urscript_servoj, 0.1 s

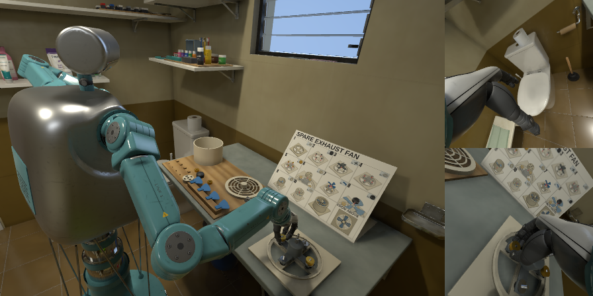R joints -23 54 32 103 55 -57 7, 376 -563 45, -1 0 -100, 97 -24 -1, 16, tips 14 32 123, 23 64 125, 6 63 124. L joints 28 112 -45 136 45 -48 86, 365 446 157, 0 0 -100, -91 -42 0, 96, tips 15 12 123, 21 -106 124, 4 -106 125. Torso joints 317. Base. Camera -194 -767 627, 69 59 -42, 66 -75 4
servoj([-0.4058, 0.9363, 0.5580, 1.7920, 0.9554, -0.9990, 0.1273]) # right
rq_move(211) # right
set_thumb([0.014, 0.032, 0.123]) # right
set_index([0.023, 0.064, 0.125]) # right
set_middle([0.006, 0.063, 0.124]) # right
servoj([0.4889, 1.9499, -0.7811, 2.3754, 0.7915, -0.8456, 1.4954]) # left
rq_move(0) # left
set_thumb([0.015, 0.012, 0.123]) # left
set_index([0.021, -0.106, 0.124]) # left
set_middle([0.004, -0.106, 0.125]) # left
set_torso([0.317])
set_base([0.000, 0.000, 0.0000])

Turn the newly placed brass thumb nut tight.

servoj([-0.2787, 0.8468, 0.4691, 1.9069, 0.5368, -1.2327, 0.6832]) # right
rq_move(250) # right
set_thumb([0.016, 0.037, 0.122]) # right
set_index([0.023, 0.060, 0.124]) # right
set_middle([0.006, 0.060, 0.123]) # right
servoj([0.4877, 1.9480, -0.7807, 2.3737, 0.7916, -0.8460, 1.4946]) # left
